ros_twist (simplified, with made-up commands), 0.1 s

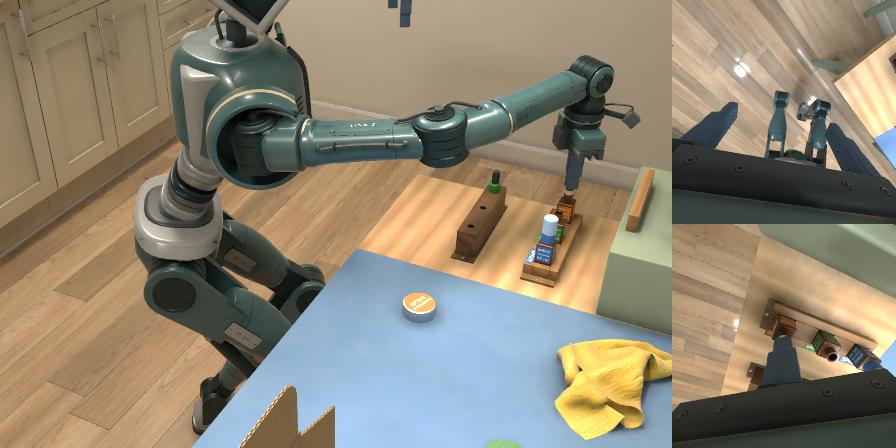R 622 -245 908, 0 0 -100, 0 -100 0, 0. L 377 177 1101, 0 0 -100, 0 -100 0, 110. Base. Camera -10 -1495 1687, 12 83 -55, 99 -15 0

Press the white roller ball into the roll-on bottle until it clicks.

right_twist: {linear: {x: 0.000, y: 0.000, z: -0.060}, angular: {x: 0.00, y: 0.00, z: 0.00}}
right_gripper: {position: 0.000}
left_twist: {linear: {x: 0.000, y: 0.000, z: 0.000}, angular: {x: 0.00, y: 0.00, z: 0.00}}
left_gripper: {position: 0.110}
cmd_vel: {linear: {x: 0.000, y: 0.000}, angular: {z: 0.00}}
